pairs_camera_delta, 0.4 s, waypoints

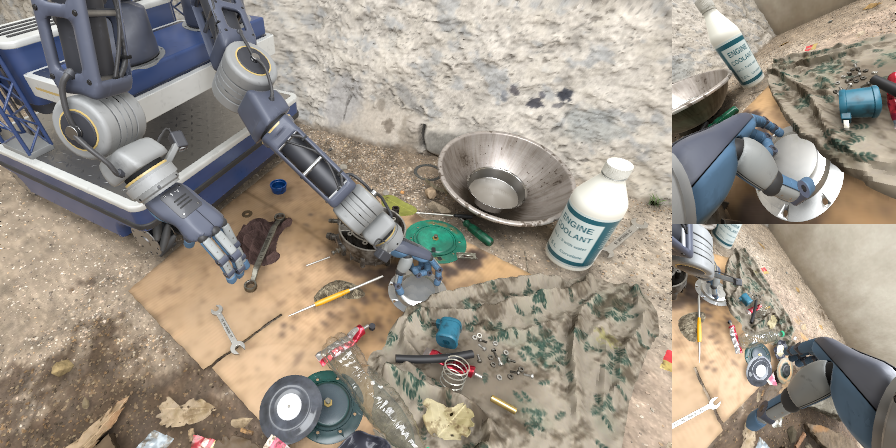R -175 43 548, 2 74 68, 87 32 -37, 81, tips 13 -10 103, 18 89 104, 3 90 105, -11 90 102. L 172 130 790, 13 94 33, -96 20 -18, 45, tips 13 0 101, 13 -79 102, 5 -37 62, -8 -34 55. Camera 657, -2 -74 -68

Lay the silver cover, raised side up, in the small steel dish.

R: position x=+0 y=+0 z=+0 | L: position x=+0 y=+1 z=+3 grip=-19 thumb thumb_x=+0 thumb_y=-8 thumb_z=-1 index index_x=+0 index_y=+9 index_z=+0 middle middle_x=+0 middle_y=+0 middle_z=-2 ring ring_x=+0 ring_y=+0 ring_z=-1
